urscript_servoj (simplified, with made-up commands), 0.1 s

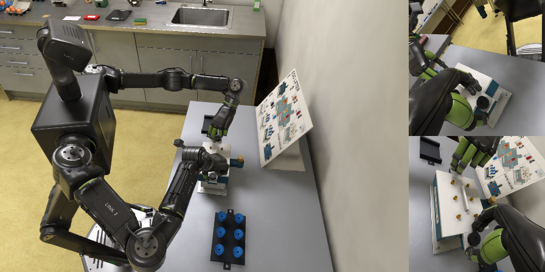R joints 71 53 -74 119 63 -64 31, 460 -134 120, -1 0 -100, 81 59 -1, 38, tips 15 20 124, 24 73 125, 7 74 125, -10 40 66, -22 39 60. L joints 76 13 -63 53 101 -105 -93, 516 62 133, 1 0 -100, 72 70 1, 43, tips 15 -18 124, 24 -76 125, 6 -75 126, -10 -40 66, -22 -39 59. Torso joints 452. Base. Camera 333 -746 938, 11 71 -70, 99 -14 1
right: servoj([1.2451, 0.9220, -1.2905, 2.0755, 1.0956, -1.1192, 0.5460])
right: rq_move(153)
right: set_thumb([0.015, 0.020, 0.124])
right: set_index([0.024, 0.073, 0.125])
right: set_middle([0.007, 0.074, 0.125])
right: set_ring([-0.010, 0.040, 0.066])
right: set_little([-0.022, 0.039, 0.060])
left: servoj([1.3338, 0.2272, -1.0913, 0.9285, 1.7702, -1.8296, -1.6224])
left: rq_move(141)
left: set_thumb([0.015, -0.018, 0.124])
left: set_index([0.024, -0.076, 0.125])
left: set_middle([0.006, -0.075, 0.126])
left: set_ring([-0.010, -0.040, 0.066])
left: set_little([-0.022, -0.039, 0.059])
set_torso([0.452])
set_base([0.000, 0.000, 0.0000])

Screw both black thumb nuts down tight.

right: set_little([-0.021, 0.039, 0.060])
left: servoj([1.3368, 0.2245, -1.0896, 0.9265, 1.7715, -1.8326, -1.6199])
left: rq_move(142)
left: set_thumb([0.015, -0.018, 0.125])
left: set_ring([-0.010, -0.040, 0.065])
left: set_little([-0.021, -0.039, 0.059])
